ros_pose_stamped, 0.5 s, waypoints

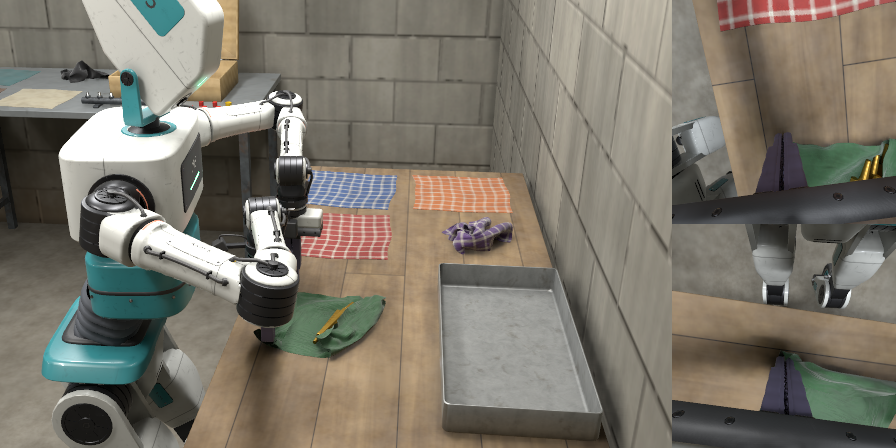R 287 -86 30, 0 0 -100, 9 100 0, 2. L 324 141 30, 0 0 -100, 100 -9 0, 2. Base. Camera 432 -1441 876, -1 91 -41, 100 1 0
right_pose: {position: {x: 0.2872, y: -0.0857, z: 0.0304}, orientation: {x: 0.047, y: 0.999, z: 0.001, w: 0.002}}
right_gripper: {position: 0.0018}
left_pose: {position: {x: 0.3236, y: 0.1414, z: 0.0304}, orientation: {x: -0.739, y: -0.674, z: 0.002, w: 0.002}}
left_gripper: {position: 0.0018}
base: {forward: 0.0000, left: 0.0000, turn_left: 0.000}

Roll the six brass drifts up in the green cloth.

right_pose: {position: {x: 0.2861, y: -0.0866, z: 0.0307}, orientation: {x: 0.047, y: 0.999, z: 0.000, w: -0.001}}
right_gripper: {position: 0.0000}
left_pose: {position: {x: 0.3234, y: 0.1414, z: 0.0310}, orientation: {x: -0.739, y: -0.674, z: 0.001, w: 0.002}}
left_gripper: {position: 0.0000}
base: {forward: -0.0001, left: 0.0000, turn_left: 0.000}
